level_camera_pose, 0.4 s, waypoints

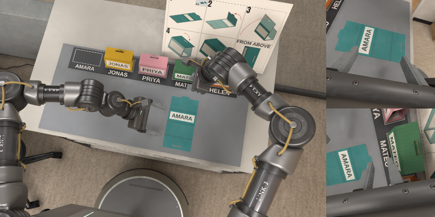R 91 1008 335, -33 94 7, 20 -1 98, 28. L -24 1025 193, 75 64 -15, -19 0 -98, 90. Base. Camera 1879, -1 97 23, 100 1 0
R523752334467594507520499598028 L494756298575564485481500402090 B500500500

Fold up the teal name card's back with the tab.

R524756322466594507520500598000 L494758298575564485481500402090
